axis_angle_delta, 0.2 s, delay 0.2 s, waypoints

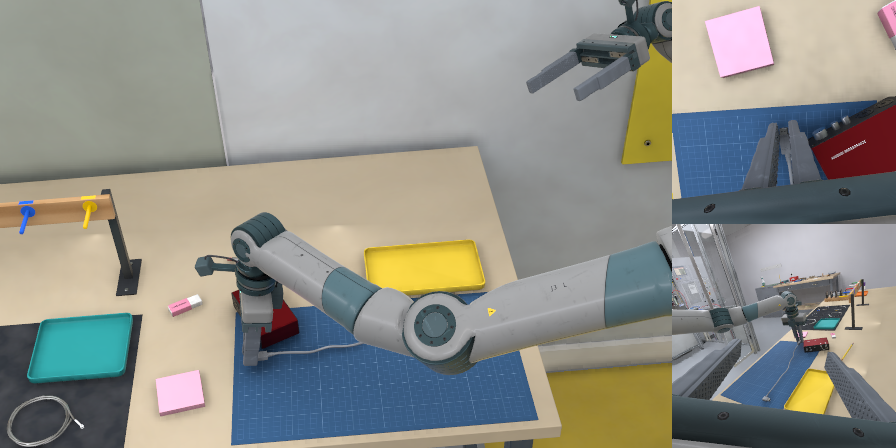R 586 19 325, 7 99 -15, 93 -12 -35, 113. L 685 665 29, 9 14 -99, 85 -53 0, 14. Camera -285 1189 1231, 61 -46 -65, -64 -77 -6

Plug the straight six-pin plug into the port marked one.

right position: 0.0 10.2 -2.9; rotation: -0.78 -0.58 -0.23 18.2; gripper: 8.7
left position: -0.8 -4.6 8.4; rotation: 0.34 -0.46 0.82 0.6; gripper: 0.0
